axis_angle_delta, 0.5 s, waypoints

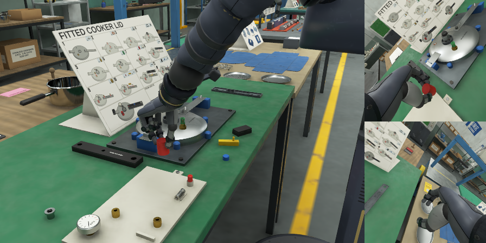R 418 -436 312, 0 0 -100, 100 0 0, 40, tips 15 19 124, 24 75 125, 6 74 125, -10 40 66, -21 39 60. L 326 435 92, -1 0 -100, -98 22 1, 22, tips 15 -27 124, 24 -63 125, 6 -65 126, -10 -43 56, -22 -42 51. Camera -137 1005 457, 53 -75 -39, -82 -58 -1

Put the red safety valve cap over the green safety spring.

right position: 0.0 0.0 0.0; gripper: 4.1; thumb: 0.0 0.0 0.0; ring: 0.0 0.0 -0.1; little: 0.0 0.0 0.0
left position: 5.5 -15.3 3.9; rotation: 0.00 -0.01 1.00 21.2; gripper: 0.7; thumb: 0.1 -1.8 -0.5; index: -0.2 0.9 -0.3; middle: 0.0 0.8 -0.3; ring: 0.0 0.0 0.0; little: 0.0 0.0 0.0
